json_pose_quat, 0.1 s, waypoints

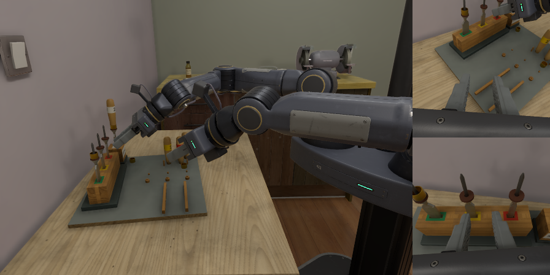R 658 -422 143, 77 -25 -58, -31 -95 1, 29. L 594 -139 191, 32 -77 -55, -92 -38 0, 31. Base. Camera 833 378 436, -48 -80 -35, -85 52 -3
{"right": {"position": [0.658, -0.422, 0.143], "rotation": [0.074, 0.878, -0.138, 0.453], "gripper": 0.029}, "left": {"position": [0.594, -0.139, 0.191], "rotation": [0.264, 0.731, -0.489, 0.396], "gripper": 0.031}, "base": [0.000, 0.000, 0.000]}

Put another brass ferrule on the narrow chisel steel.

{"right": {"position": [0.608, -0.504, 0.118], "rotation": [0.048, 0.889, -0.099, 0.446]}, "left": {"position": [0.594, -0.139, 0.192], "rotation": [0.267, 0.730, -0.487, 0.398]}}
